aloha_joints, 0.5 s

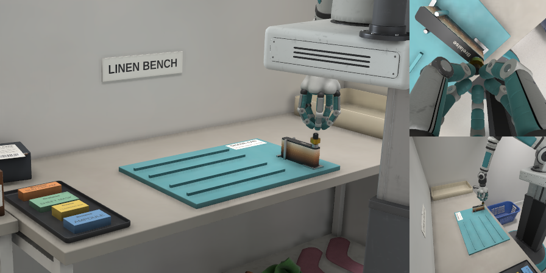R joints 52 50 112 0 18 151, 344 -362 138, 0 0 -100, -92 40 0, 19, tips 0 -19 146, 16 -5 145, 10 14 145, -10 14 145, -16 -5 145. Torso joints 859. Camera -512 1264 596, 59 -77 -27, -79 -61 3
[0.908, 0.876, 1.949, 0.007, 0.318, 2.639, 0.12, 0.000, -0.019, 0.146, 0.016, -0.005, 0.145, 0.010, 0.014, 0.145, -0.010, 0.014, 0.145, -0.016, -0.005, 0.145, 0.859]

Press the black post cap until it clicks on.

[0.987, 0.695, 2.058, 0.005, 0.390, 2.561, 0.38, 0.000, -0.038, 0.147, 0.036, -0.012, 0.147, 0.023, 0.031, 0.147, -0.023, 0.031, 0.147, -0.036, -0.012, 0.147, 0.860]
